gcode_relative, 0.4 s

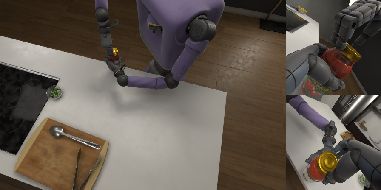R 460 -7 194, 0 0 -100, 42 91 0, 51, tips 14 7 106, 26 73 106, 7 73 106. L 450 -7 124, -59 -77 -25, -79 61 -1, 67, tips 14 -1 106, 26 -84 107, 7 -84 107. Camera 581 651 982, -18 -36 -92, -88 47 -1

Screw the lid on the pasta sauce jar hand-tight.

T1 G91 G1 X-0.2 Y0.0 Z0.7 A0.0 B0.1 C3.1 S47.2
T1 M100 (thumb) -18.0 -34.1 7.0
T1 M100 (index) 1.0 24.5 5.9
T1 M100 (middle) 2.0 13.4 1.9
T2 G91 G1 X0.0 Y0.0 Z0.0 A0.0 B0.0 C0.0 S51.9
T2 M100 (thumb) 1.3 0.0 0.0
T2 M100 (middle) -1.0 0.1 0.4
